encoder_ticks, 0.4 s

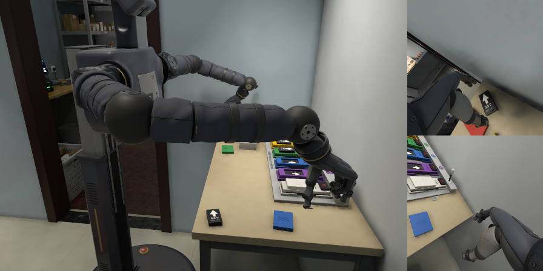R joints 90 47 -96 74 98 -48 -11, 671 -261 982, 0 -1 -100, 82 57 0, 79, tips 15 0 125, 24 93 126, 6 94 126, -10 40 66, -21 39 60. L joints 28 88 -47 81 73 -104 151, 292 665 896, 0 -1 -100, 93 -38 0, 85, tips 15 4 124, 24 -96 125, 6 -97 125, -10 -40 66, -22 -39 59. Torso joints 706. Base. Camera 561 -880 1346, -26 90 -34, 96 27 -1
3076,2584,956,2889,3164,1500,1923,79,15,0,125,24,93,126,6,94,126,-10,40,66,-21,39,60,2364,3048,1519,2972,2884,867,3765,85,15,4,124,24,-96,125,6,-97,125,-10,-40,66,-22,-39,59,706,0,0,2048

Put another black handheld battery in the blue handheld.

3076,2584,956,2889,3164,1500,1923,80,15,0,125,24,93,126,6,94,126,-10,40,66,-21,39,60,2350,3025,1509,2953,2870,894,3769,85,15,4,124,24,-96,125,6,-97,125,-10,-40,66,-21,-39,59,706,0,0,2048
